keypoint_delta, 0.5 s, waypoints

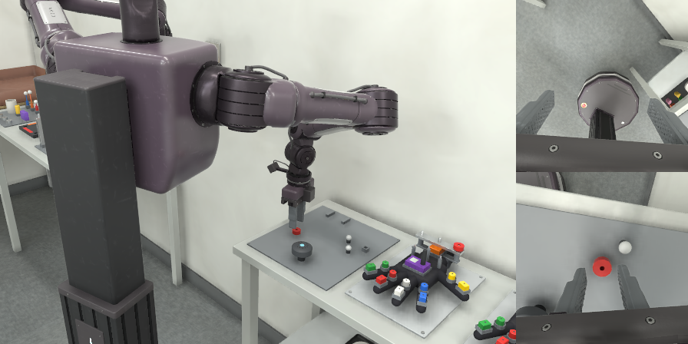R 118 704 1230, 0 100 0, 53 0 85, 36. L -288 433 1441, 0 100 0, 99 0 -13, 110. Base. Camera 747, 0 41 91, 100 -1 0

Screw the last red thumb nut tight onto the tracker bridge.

R502527499 L500500500 B500500500
